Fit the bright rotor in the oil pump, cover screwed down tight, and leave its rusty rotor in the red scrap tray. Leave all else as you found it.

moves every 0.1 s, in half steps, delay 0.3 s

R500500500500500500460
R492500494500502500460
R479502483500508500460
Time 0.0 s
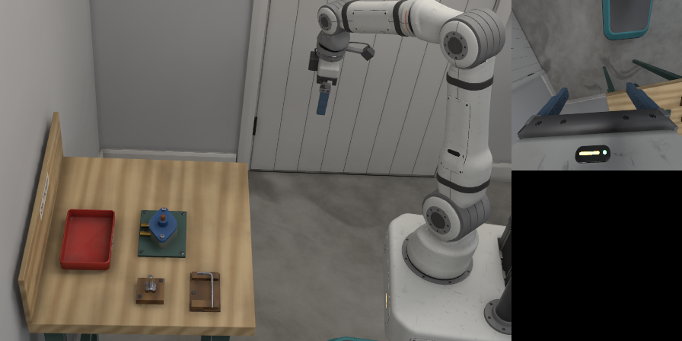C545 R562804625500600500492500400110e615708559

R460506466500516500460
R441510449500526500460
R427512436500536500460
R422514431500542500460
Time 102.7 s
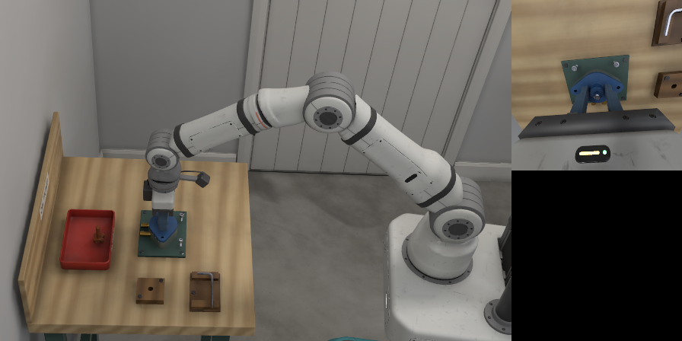C545 R472848554500600500505500400034e552744546

R500484500
R500470500500494500500
R504462502500468500500
R506466504500438498481
R510476509500420500500
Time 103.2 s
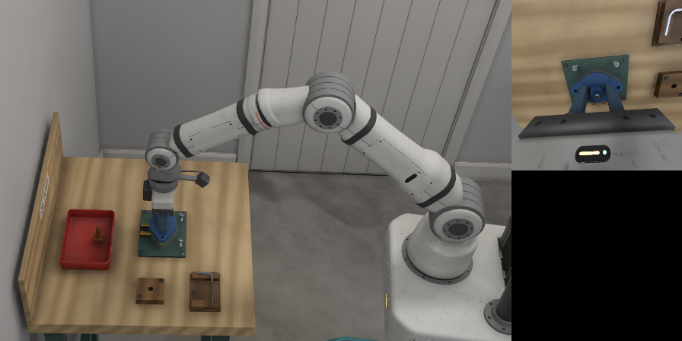C545 R472847554500600500505500400034e552743546

R513486513500412500500
R515492515498408500500
R513496517498408498500
R513498517500408500500
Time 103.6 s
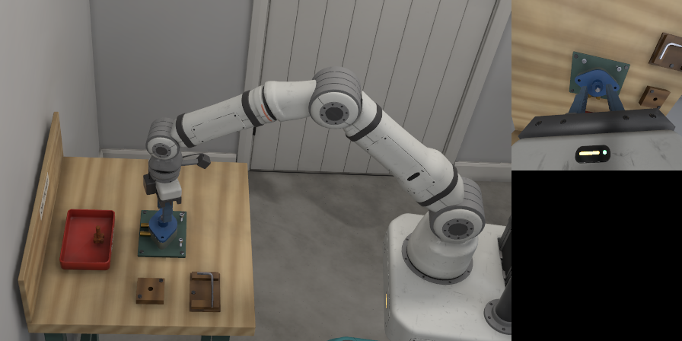C545 R473840556500600500550500413028e556739547

R513500515500408500500
R515500513500406500500
R513500513500406500500
R513500515500408500500
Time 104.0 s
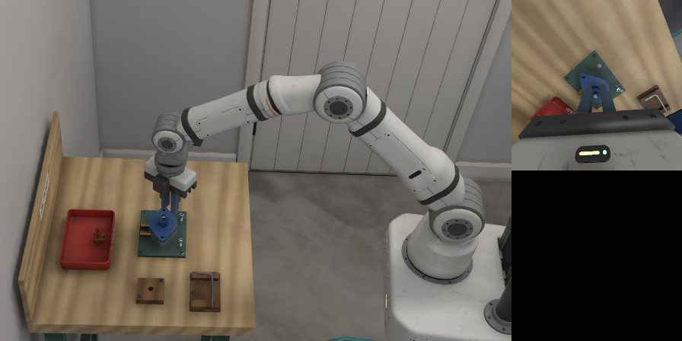C545 R476839559500600500590500456015e557738548

R515502515500408500500
R515506515498408500500
R513510515498410500500
R509522511500418500500
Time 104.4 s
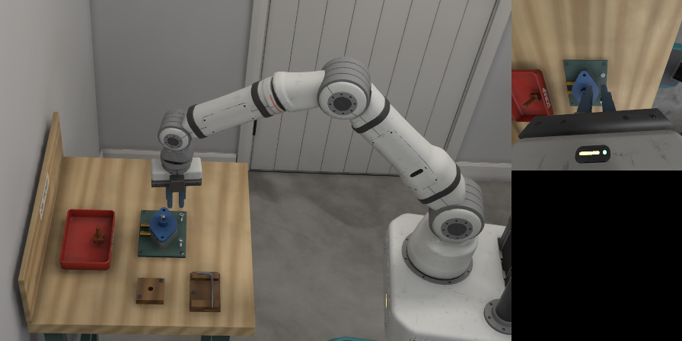C545 R479840562500600500597500523015e559736549

R506532506500432500500
R502536502500460500500
R500530500
R502516498
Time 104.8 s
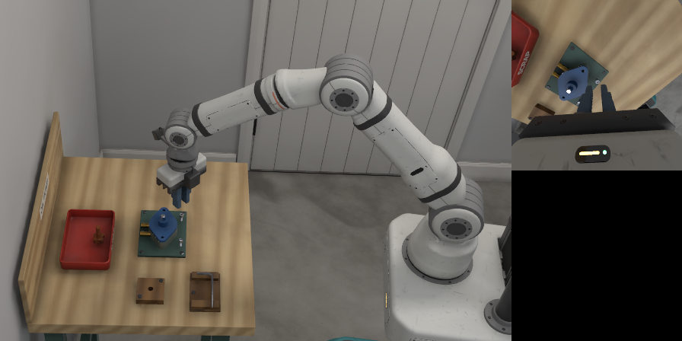C545 R481842565500600500564500577015e560736551

hold
hold
hold
hold
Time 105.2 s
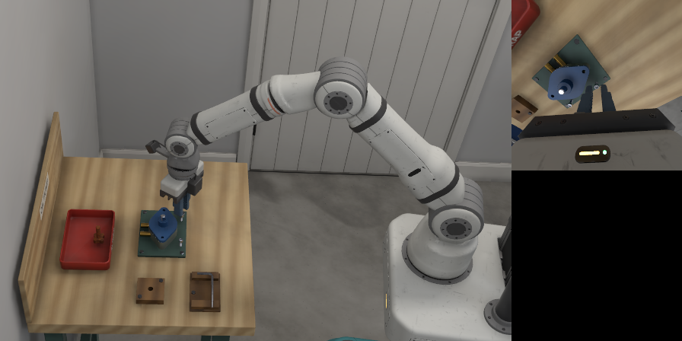C545 R482848565500600500549500587015e558738551

R500508500
R502518500
R502520500
R502514500
R500506500
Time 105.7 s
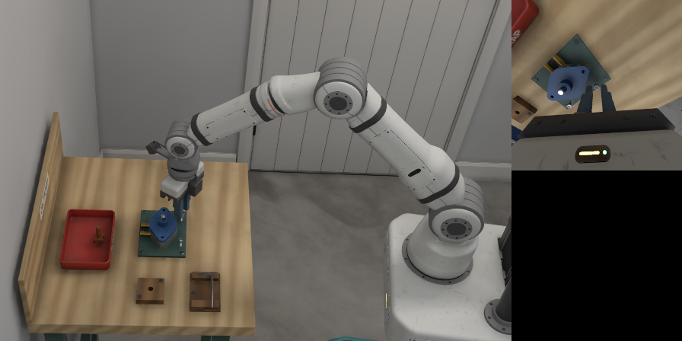C545 R482850565500600500549500587015e557739551

R500502500
R500500500500500500485
hold
hold
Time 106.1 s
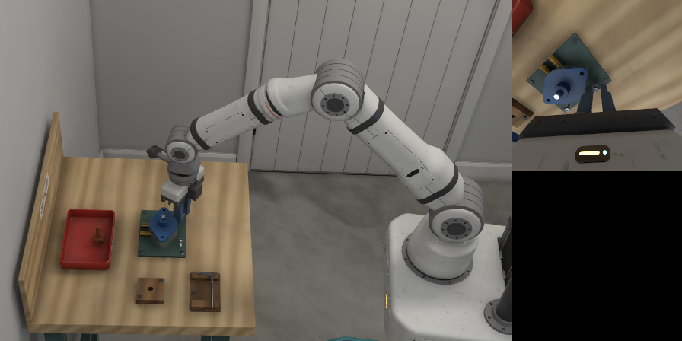C545 R482852565500600500549500587015e556740551

hold
hold
hold
R500486500
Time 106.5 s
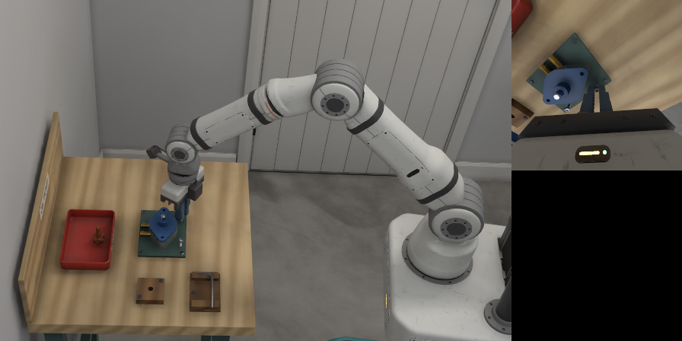C545 R482852565500600500549500587008e556740551

R500472500500504500500
R500456500500518500500
R498450500500536500500
R484462501500556500500
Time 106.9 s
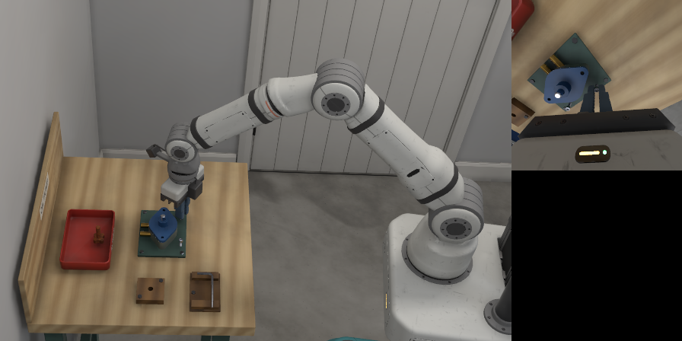C545 R482850565500600500550500587008e557739551

R470480500500572500500
R460496500500580498500
R456502500502580500500
R466508498502558500500
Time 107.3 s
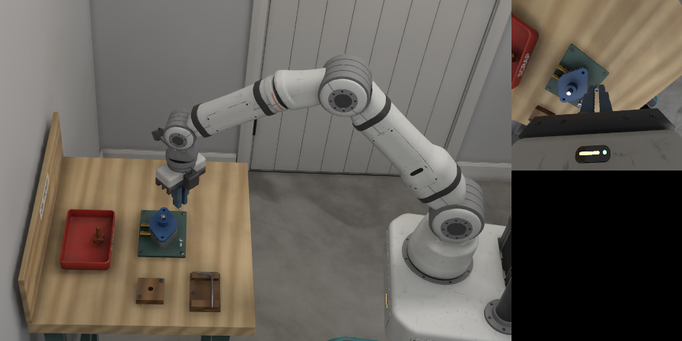C545 R480842565500600500574500567008e559736551

R480512499500532500500
R490510499500514500500
hold
hold
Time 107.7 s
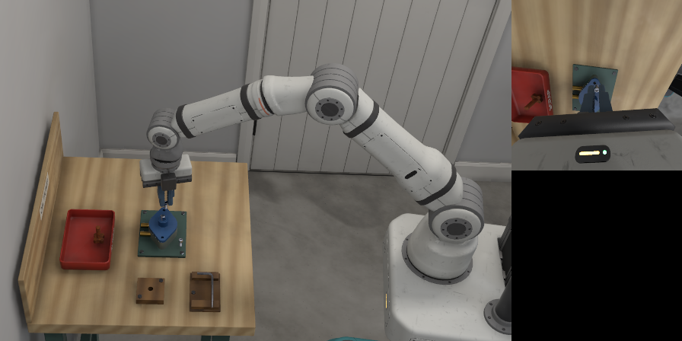C545 R472843564501600500597499525008e554742551

hold
hold
hold
hold
hold
